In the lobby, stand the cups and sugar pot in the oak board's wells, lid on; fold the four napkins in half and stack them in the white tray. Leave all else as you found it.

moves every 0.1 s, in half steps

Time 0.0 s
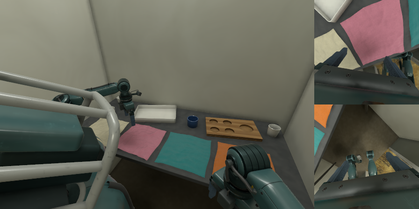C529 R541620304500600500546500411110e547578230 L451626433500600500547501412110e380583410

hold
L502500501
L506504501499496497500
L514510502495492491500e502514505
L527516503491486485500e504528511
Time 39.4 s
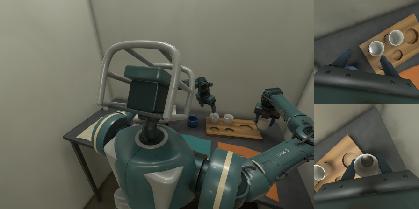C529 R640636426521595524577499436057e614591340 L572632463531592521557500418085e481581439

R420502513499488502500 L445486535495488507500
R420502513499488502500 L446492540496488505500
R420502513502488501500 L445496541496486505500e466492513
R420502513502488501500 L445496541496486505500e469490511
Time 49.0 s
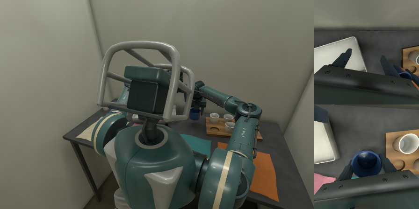C529 R553636457503597524599499488071e584589377 L531628492512598517581500441085e459579447

R560462483500512500500
R570468480500516500500
R574480480500516500500
R576488481500516500500
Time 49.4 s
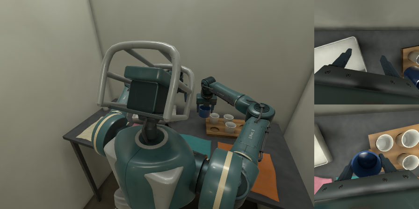C529 R568630453506597524597500477071e591586371 L531628492512598517581500441085e459579447

R578496482500516500500
R580498482500516500500
R582500481498516499500
R580500481498518499500
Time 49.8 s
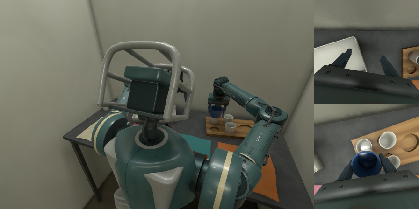C529 R585630449508597522594500466071e597587365 L532628492512598517581500441085e459579447

R580500481500518500500
R580500482500516500500e521496472
R580500481501516498500
R580498482501516498500
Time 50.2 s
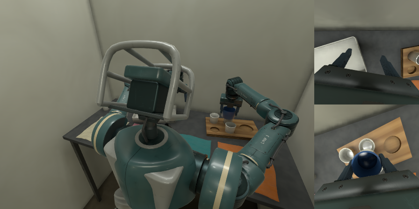C529 R602630444511597522589500454071e602586359 L532628492512598517581500441085e459579447

R578500482500516500500
R578504482500516500500
R572510481500514500500
R566518483498512499500
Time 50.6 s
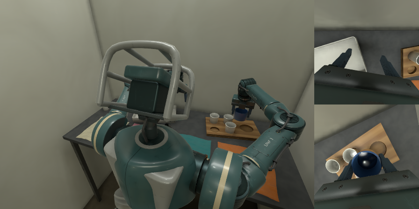C529 R618631440513597520584500445071e605588356 L532628492512598517581500441085e459579447

R559524484498510499500
R552530486501508498500
R538532488501506498500
R526532492500504500500
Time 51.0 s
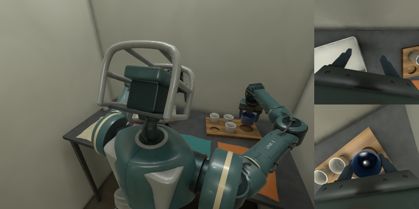C529 R628638438515597519580500441071e607591354 L532628492512598517581500441085e459579447

R512530497
R503530497500502500500
R500528500
R500526500
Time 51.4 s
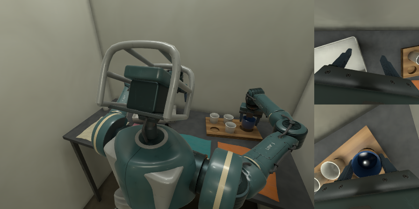C529 R629644437515597519580500440071e608594353 L531628492512598517581500441085e459579447

R500520500
R498512499
hold
hold
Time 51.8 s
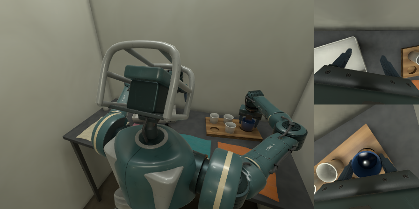C529 R629646437515597519580500440071e608596353 L532628492512598517581500441085e459579447

hold
R500500500
R500504500
R500508500
R498512499
R498514499
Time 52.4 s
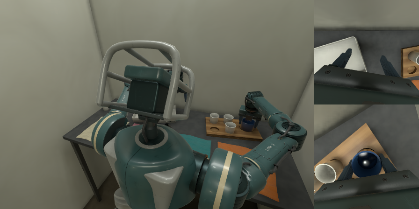C529 R629648437515597519580500440071e608596353 L532628492512598517581500441085e459579447

R499512502
R499508502
R500504500
R500502500
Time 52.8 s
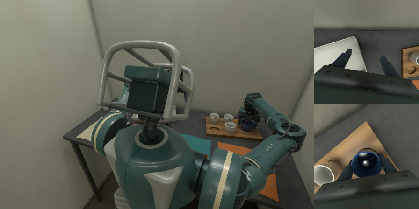C529 R629650437515597519580500440071e608597353 L532628492512598517581500441085e459579447

R500500500
hold
hold
R500500500500500500521
hold
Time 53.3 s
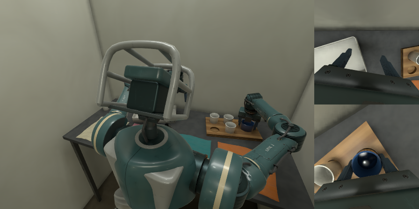C529 R629650437515597519580500440077e608598353 L532628492512598517581500441085e459579447

hold
hold
hold
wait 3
R499492497
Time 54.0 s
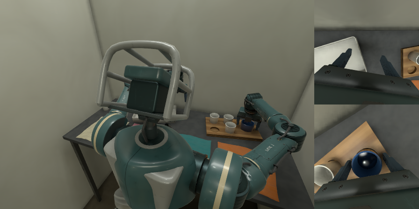C529 R629650437515597519580500440092e608598353 L531628492512598517581500441085e459579447

R497480497
R496462494
R492450492
R485446495500498500500
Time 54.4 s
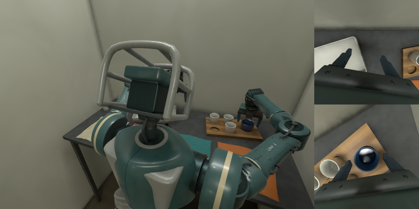C529 R628644436515597519580500440092e608594352 L531628492512598517581500441085e459579447

R472446503503494499497
R452454514503490499500
R437464525503486499497
R425474537505482498497
